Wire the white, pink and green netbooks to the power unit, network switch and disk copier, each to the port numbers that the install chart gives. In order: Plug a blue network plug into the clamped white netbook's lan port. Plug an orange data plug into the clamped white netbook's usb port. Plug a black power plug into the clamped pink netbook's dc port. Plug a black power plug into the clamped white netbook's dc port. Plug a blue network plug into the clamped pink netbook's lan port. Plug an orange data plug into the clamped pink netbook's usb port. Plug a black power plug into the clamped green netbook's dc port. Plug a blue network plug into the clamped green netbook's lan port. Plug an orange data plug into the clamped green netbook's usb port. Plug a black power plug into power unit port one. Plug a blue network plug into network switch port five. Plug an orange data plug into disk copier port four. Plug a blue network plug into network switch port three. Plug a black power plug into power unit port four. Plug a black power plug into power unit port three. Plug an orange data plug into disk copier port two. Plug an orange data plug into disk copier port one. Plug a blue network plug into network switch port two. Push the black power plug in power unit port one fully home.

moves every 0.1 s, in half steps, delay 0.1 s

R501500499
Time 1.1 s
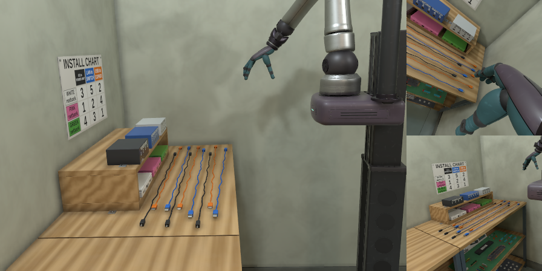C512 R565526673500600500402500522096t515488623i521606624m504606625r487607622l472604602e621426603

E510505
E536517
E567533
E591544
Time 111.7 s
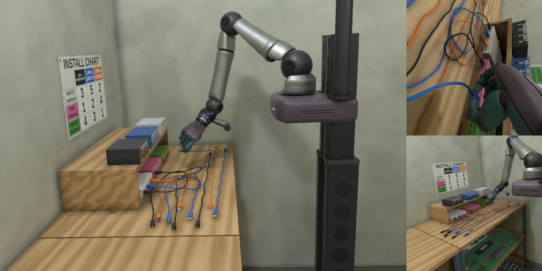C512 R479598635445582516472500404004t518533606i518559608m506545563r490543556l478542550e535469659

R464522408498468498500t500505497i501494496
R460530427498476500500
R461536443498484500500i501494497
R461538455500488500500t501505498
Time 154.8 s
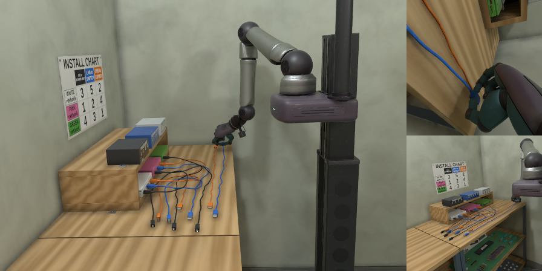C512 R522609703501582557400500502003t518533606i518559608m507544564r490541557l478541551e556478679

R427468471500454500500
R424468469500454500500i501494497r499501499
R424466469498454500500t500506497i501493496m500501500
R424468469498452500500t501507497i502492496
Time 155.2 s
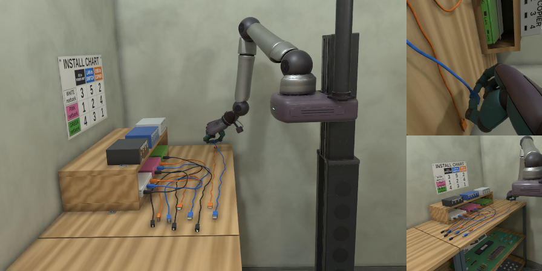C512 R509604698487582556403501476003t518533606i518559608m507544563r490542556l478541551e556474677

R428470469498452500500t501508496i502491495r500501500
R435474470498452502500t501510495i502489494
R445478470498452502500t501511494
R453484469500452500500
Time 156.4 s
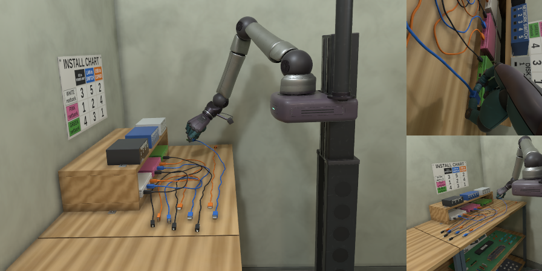C512 R485598681450582527452500412004t518533606i518559608m507545563r490543556l478541551e554473676

R476508463500452500500
R474512460500454498500e455528487
R469516458500460498500e455532487
R465524457500466498500
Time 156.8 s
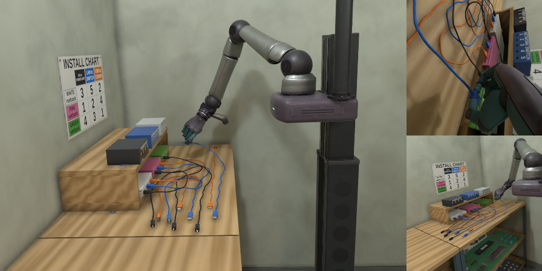C512 R480600675445583512478500402004t517533606i518559608m507545562r490543556l478541551e545476673

R461530455500474500500
R459536458500482500500
R458534462500488500500
R459530470500492500500
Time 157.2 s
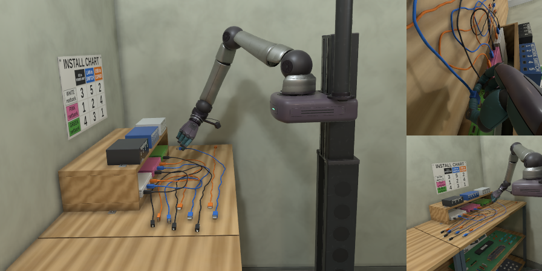C512 R473605667444583504493500400004t517533606i518559608m507545562r490543556l478541551e538483670

R460522480
R466514491500498502500
R475506496
R486502500
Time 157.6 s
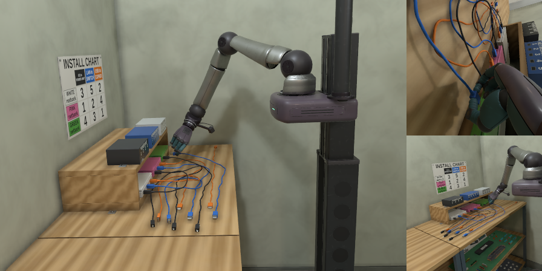C512 R467609664444583502496500400004t517533606i518559608m507545562r490543556l478541551e533488668

hold
hold
hold
R496498499500500500500
R490498500
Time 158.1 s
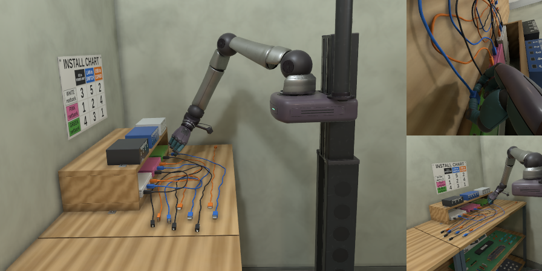C512 R465609664444583502495499400004t517533606i518559608m507545562r490543556l478541551e532489668

R486498500500500498500
R484498500
R486498500
R488498500
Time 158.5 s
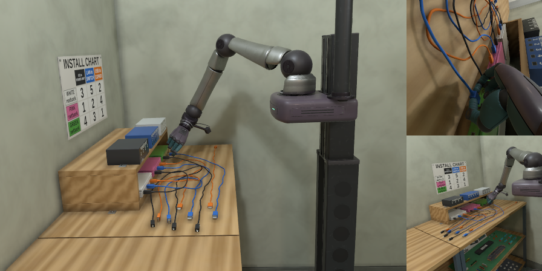C512 R463609664445583502495499400004t517533606i518559608m507545562r490543556l478541551e530490667

R490498500
R490498500
R490498500
R491498497
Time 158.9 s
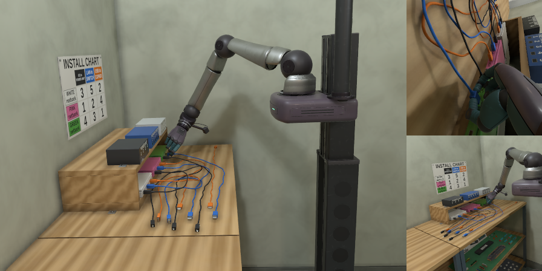C512 R461609665445583502495499400004t517533606i518559608m507545562r490543556l478541551e529491666

Rt500504498i501494496
R496498499t500505498i501492496m500500501
Rt500507497i502491495
Rt500508497i502490495
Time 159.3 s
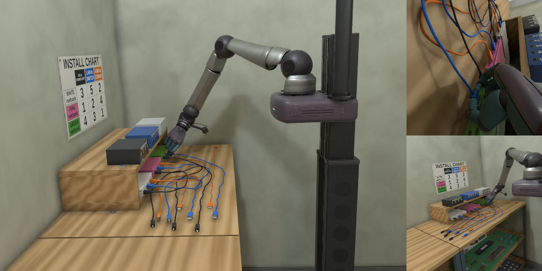C512 R460609665445583502495499400004t518533606i518559607m507545563r490543556l478541551e529492666

Rt500509496i502489494
Rt500511495i502488493
R496498499t501518490i504482488r500500501
R494498499500498500500t503527481i506475479
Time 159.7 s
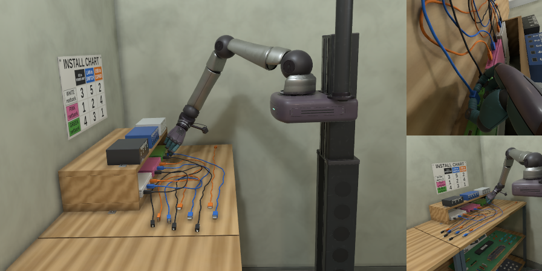C512 R460609665445583502495499400004t518533606i518559607m507545563r490543556l478541551e529492666

R490498500t503528480i506474478
R490498502500496500500t503530479i507473477r500500499
R488498502
R490496500500496500500
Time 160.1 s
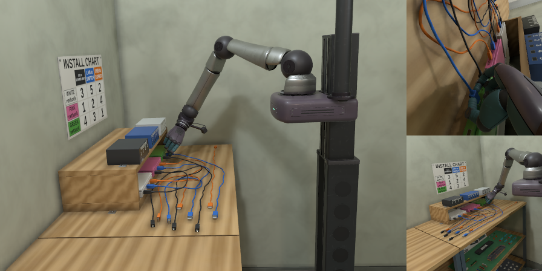C512 R459609665445583501497499400003t519534606i519560607m507545563r490543556l478541551e528492665

R486496500
R484496500500496502500
R482496501500496502500e496512501
R480496501e496514503
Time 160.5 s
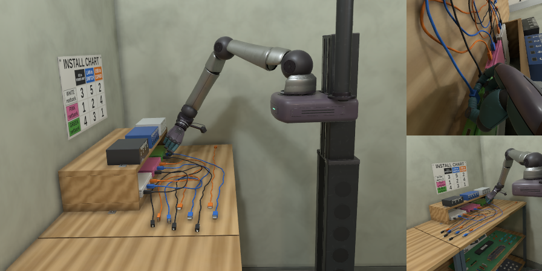C512 R459609665445584500499499400003t519535606i518560607m507545563r490543556l478541551e528493665

R478496501500496500500t503529478i507472478
R476496502
hold
R480496499
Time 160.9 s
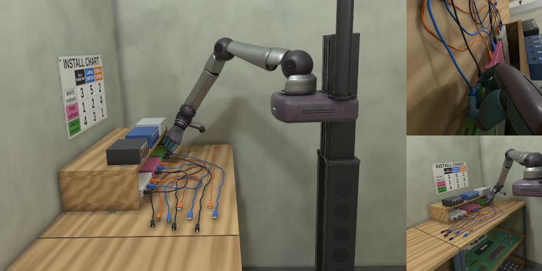C512 R458609665445584499501499400002t522536605i518561608m507545563r490543556l478541551e527494665

R484496498
hold
R486496498500500502500
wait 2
R494498499500500500500t500522485i505476485
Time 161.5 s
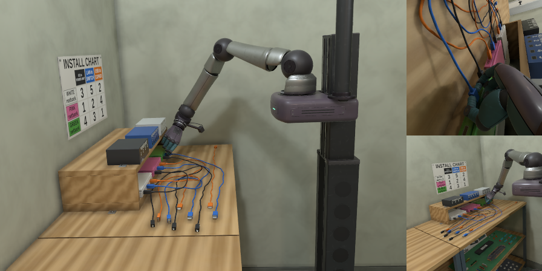C512 R457609665445584498502499400002t522536606i518561608m507545563r490543556l478541551e527495665

R500498498t500508496i502491496
R502498498t500499500i500501500
R502498498t500497500i499503500
R508488499t500495500i499506500
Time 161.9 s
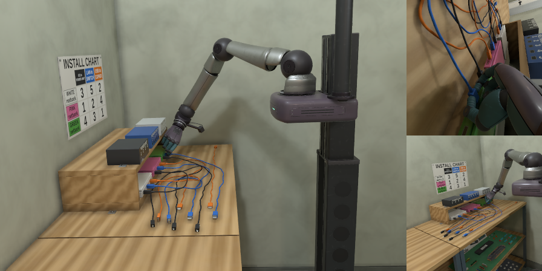C512 R457609665445584498502499400003t522534606i518561608m507545563r490543556l478541551e527495665

R518478499
R535468503500502500500i500502500
R550464509500506500500t498498500m500499504r500500503l501498502
R570460520500514500500t497498500m500498507r500499504l501498505
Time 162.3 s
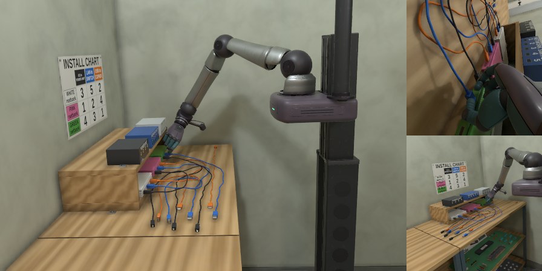C512 R460605665445584499501499400010t522530606i518566608m507545563r490543556l478541551e528491665

R587458529500522500500t497498500m500498508r500496505l501498505
R595464538500532500500t498499501m500500506r500498505e573432529
R592472543500540500500t498500501m500500504r500501504l500500502e578442531
R577482543500546500500r500501503l500500502e573456529
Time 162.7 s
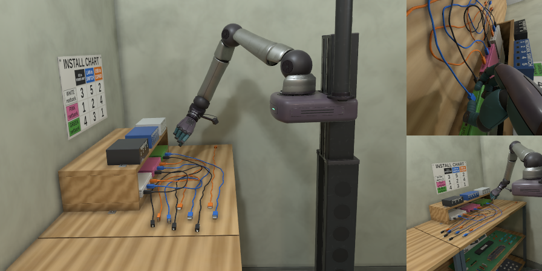C512 R474599671446584506487499401011t519528606i518566608m507543572r490540562l479539556e537480668

R563488541502548500500t499500500r500500502e564466524
R553494540502550500500m500500501l500500502
R547498539502550500500r500499501
R544500538500550500500
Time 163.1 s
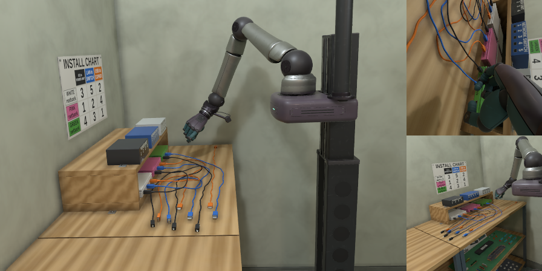C512 R484597679450584522460500408011t518528607i518566608m507543574r490541565l479539559e549473673

R542500538500548500500r500500501
R542500538502548502500
R542500538502548502500
R542500538502550502500
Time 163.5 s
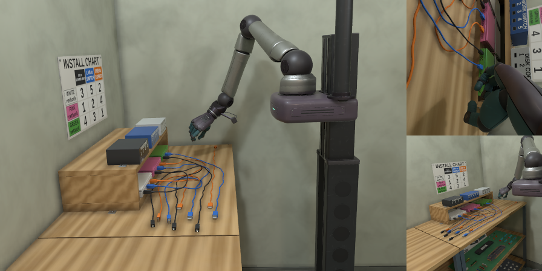C512 R491598686457583536436500423011t518528607i518566608m507543574r490540566l478539559e558471677

R541498540502550500500
R541500540502548500500
R541500540502548500500
R543500540502548500500
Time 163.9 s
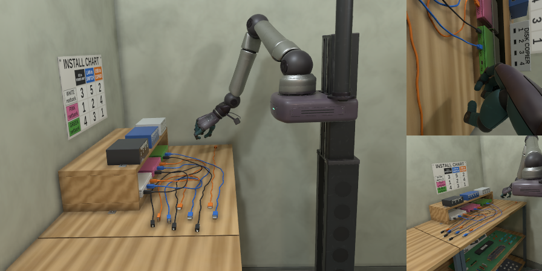C512 R499598695471583548415500447011t518528607i518566608m507543574r490540566l478539559e566470679

R541500540502550502500
R539498541502550502500
R541500542502550500500
R539500545502550500500
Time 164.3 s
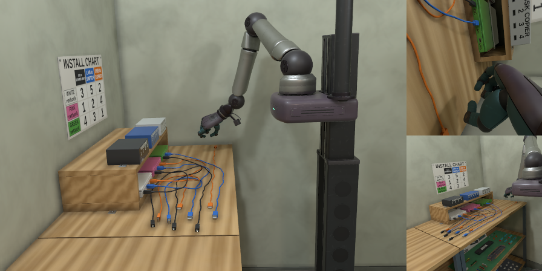C512 R506598701483583554405500470011t518528607i518566608m507543574r490540566l478539559e563469678

R540504547502550500500
R536512551502548500500e471510494
R533522556502546500500
R524534561502538500500
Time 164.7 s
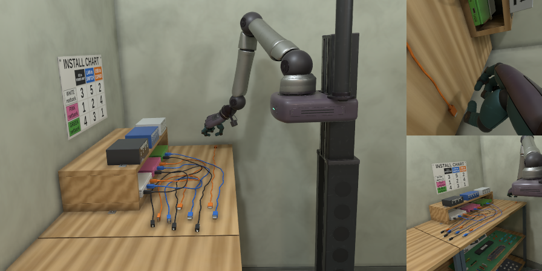C512 R512599710499582557400500498011t518528607i518566608m507543574r490540566l478539559e558469675

R515542560502530502500
R508538549502520500500
R505530536500514500500
R503516520500508500500
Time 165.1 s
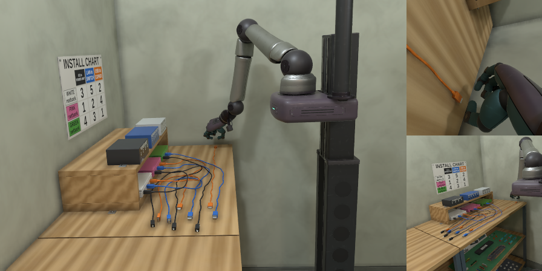C512 R515606719509582557401500515011t518528607i518566608m507543574r490540566l478539559e554475677

hold
hold
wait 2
R502508498500498500500
R502520500500494500500
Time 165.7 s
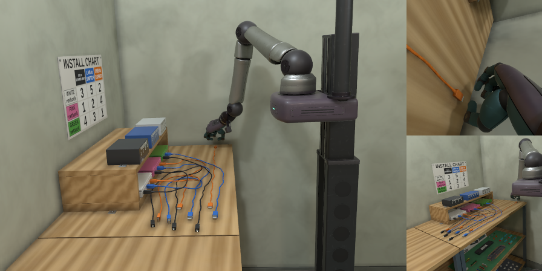C512 R515608721510582556402500518011t518528607i518566608m507543574r490540566l478539559e553477678

R502534500500492500500
R502538500500492500500
R502534500
R502528498502496502500
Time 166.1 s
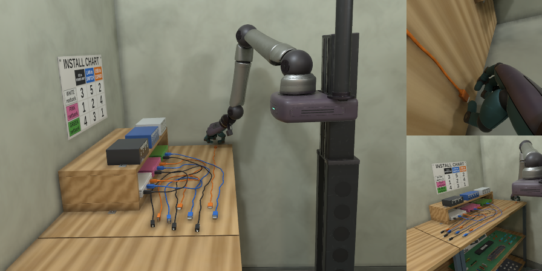C512 R515612722509582556401500514011t518528607i518566608m507543574r490540566l478539559e554482680

R502522498
R502518498
R502512498500500500500
hold
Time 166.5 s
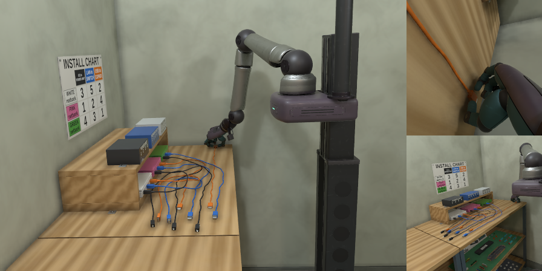C512 R515617722507582557401500513011t518528607i518566608m507543574r490540566l478539559e553486682

hold
Rt500505500i500495500
hold
hold
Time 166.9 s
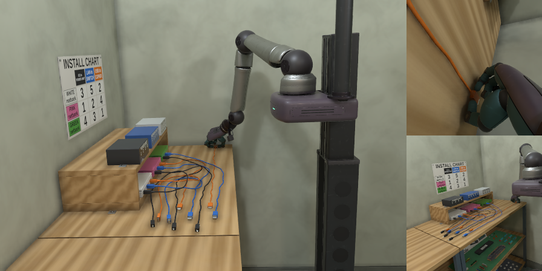C512 R515618722507582557401500513008t517530606i518563608m507543574r490540566l478539559e553487682

Ri500495500
Rt500499499i500498499
Rt501503497i501494497m500500498r500500498l501500499
Rt501509495i502491495m500500497r500500497l501500497
Rt501509496m500500497
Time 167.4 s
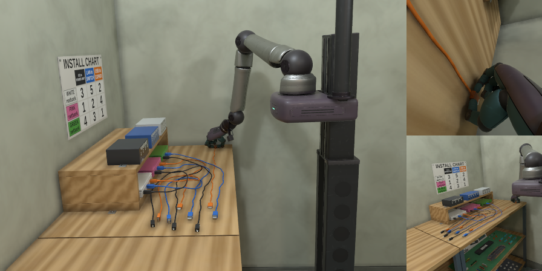C512 R515618722507582557401500513005t517532606i518560607m507543574r490540566l479539559e553487682

Rt500506497i501493497m500500497r500500497l501500497
Rt501507496i501492496m500500497r500500497l501500498
R502496500t501509496i502491496m500500497l500500498
R502486500i502490495m500500497r500500497l500500498
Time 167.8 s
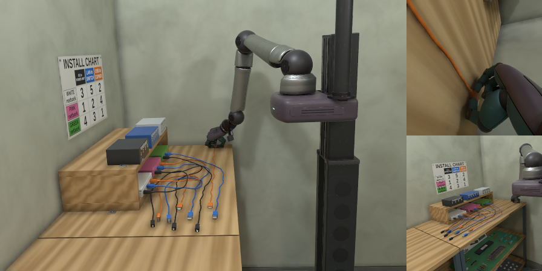C512 R515618721507582557401500513004t518533605i518560607m507543570r490540562l479539555e553487682

R500474498500498500500t500507497i501492496m500500497l500500498e512476496
R495460495500494500500t500503498i500495497m500500497r500501497l500501498e517466495
R490454489500488500500t500502498i501497498m500500497l500501498
R479456483500478500500r499501498
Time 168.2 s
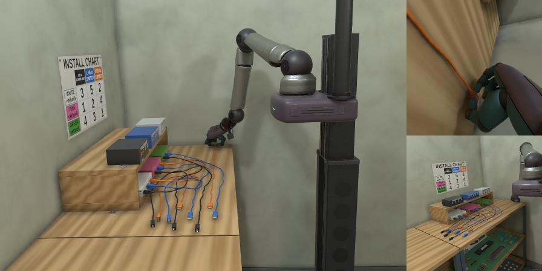C512 R515615721507582557401500512004t518533606i518560607m507543566r491540559l479539553e555484681

R470462476500470500500t500502499i501496498m500501498l500501499
R461468472498462500500t500504499i501494498r499501499
R455468469498456500500
R454468467498454500500
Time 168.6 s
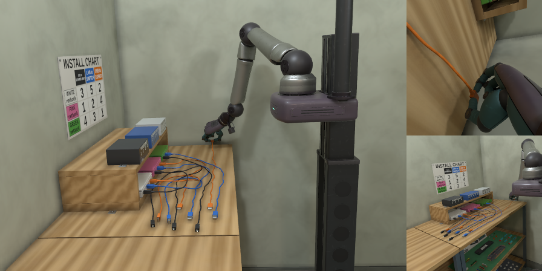C512 R510608718498582557400500497004t518533606i519560607m507544563r490541557l478541551e558479681

R454468467500452500500t500506498i501493497m500501500r500502499l500501500
R454468467500452502500t500507497i501492496
R456470466500452502500t501509496i501491495
R459472468498452502500t501510495i501490494
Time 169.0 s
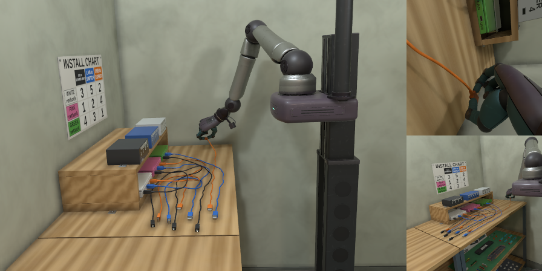C512 R501603713483582554405501470004t518533606i519560608m507545563r490543556l478542551e565477682

R463476467498452500500t501511495i502488494e532508511
R467482467500452500500t501512494e505506503
R470486466500452500500i502488493e474496492
R472490464500452500500i502488493e453494485
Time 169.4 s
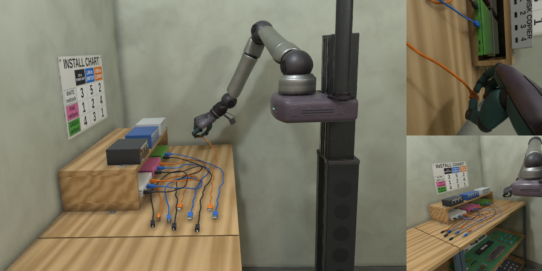C512 R494599707469582547417500445004t518533606i518560608m507545563r490543556l478542551e571477684

R474492462498452500500t501511495i502489494
R478496461498452498500t501507497i502492496
R480498463500452498500t500505498i501494497m500500499
R480500463500452498500
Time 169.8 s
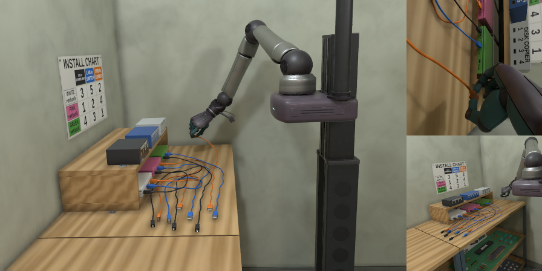C512 R488598700456582535438500422004t518533606i518560608m507545563r490543556l478542551e561477681

R480502463500452500500
R480502461498452500500
R477504459498454500500
R475508457500454500500e460528492
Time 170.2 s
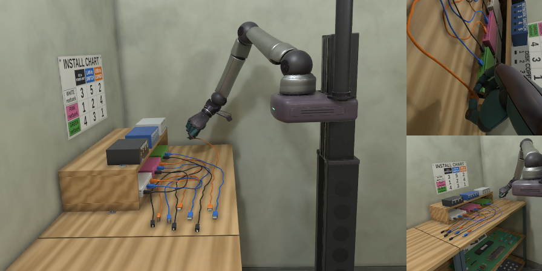C512 R485598694449583523459500409004t517533606i518560608m507545562r490543556l478542551e555478679

R469514456500456500500
R463520455500462500500
R458528454500470500500
R457532456500478500500
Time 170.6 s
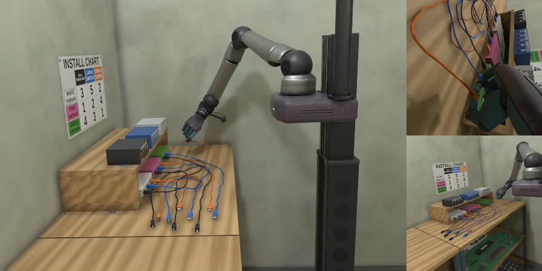C512 R479600687444583509483499401004t517533606i518560608m507545562r490543556l478542551e548484677

R457534460500486500500
R456530466500490500500
R456526474500494500500
R461518486
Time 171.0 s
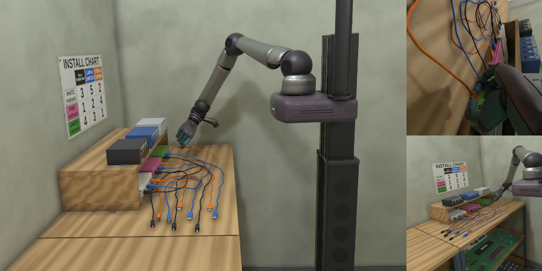C512 R472606680444583503494499400004t517533606i518560608m507545562r490543556l478542551e540490675

R469510493
R482502499
hold
hold
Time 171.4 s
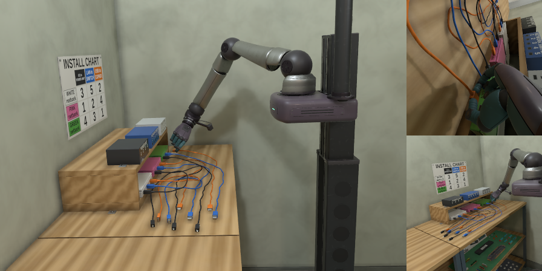C512 R466608678444583502496499400004t517533606i518560608m507545562r490543556l478542551e536494673

hold
R496498499
R490498500
R484498500500500498500
R484498500
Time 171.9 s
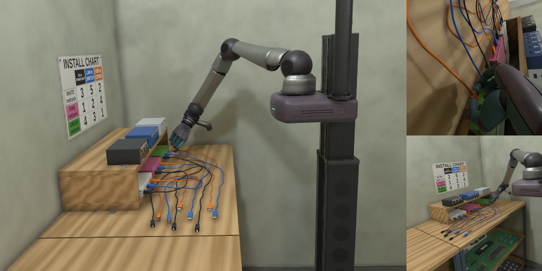C512 R465609678444583502495499400004t517533606i518560608m507545562r490543556l478542551e536495673

R486498500
R490498500
R492498499e498508500
R492498499e498508500
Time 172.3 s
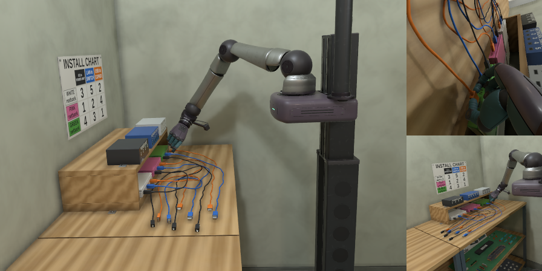C512 R462609679445583502495499400004t517533606i518560608m507545562r490543556l478542551e534496672

R492498499e498508500
R490498500e493508497
Ri502493496m500500501e495504497
Rt501506497i502492495
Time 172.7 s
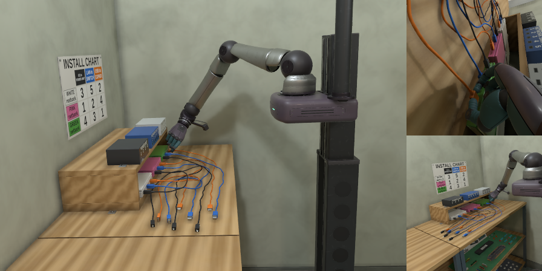C512 R461609679445583502495499400004t518533606i518560608m507545562r490543556l478542551e534497672

Rt500508497i501491495
Rt500509496i501490494
Rt500510495i502489494
Rt500512494i502488493
